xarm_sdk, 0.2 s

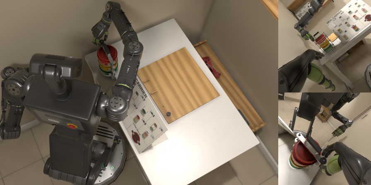R 498 7 226, 0 1 -100, -84 54 1, 31, tips 15 24 124, 24 69 125, 7 70 125, -10 41 66, -22 39 59. L 233 251 144, 21 -31 -93, -55 75 -37, 96, tips 15 12 123, 21 -106 124, 4 -106 125, -13 -107 122, -28 -104 102. Base. Camera -356 -372 1650, 39 6 -92, 24 -97 4
right.set_servo_cartesian([498.4, 7.4, 226.0, 179.5, 0.6, -122.9])
right.set_gripper_position(271)
right.move_thumb(14.6, 24.1, 124.5)
right.move_index(23.7, 69.5, 125.3)
right.move_middle(6.5, 70.0, 125.4)
right.move_ring(-9.7, 40.6, 65.8)
right.move_little(-21.6, 39.0, 59.4)
left.set_servo_cartesian([233.2, 251.4, 143.8, -158.1, -0.5, -144.1])
left.set_gripper_position(850)
left.move_thumb(15.1, 12.0, 123.1)
left.move_index(21.1, -105.7, 124.2)
left.move_middle(4.0, -106.2, 125.3)
left.move_ring(-12.5, -106.9, 121.5)
left.move_little(-28.1, -104.4, 102.2)
base.move(0.0, 0.0, 0.0)

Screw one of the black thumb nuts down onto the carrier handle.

right.set_servo_cartesian([498.7, 8.6, 225.8, 179.7, 0.4, -123.0])
right.set_gripper_position(218)
right.move_thumb(14.6, 30.1, 124.5)
right.move_index(23.7, 64.5, 125.3)
right.move_middle(6.6, 65.0, 125.4)
right.move_ring(-9.8, 40.7, 65.3)
right.move_little(-21.4, 39.0, 59.4)
left.set_servo_cartesian([233.4, 252.2, 143.6, -158.0, -0.5, -144.1])
base.move(-0.2, 0.0, 0.0)
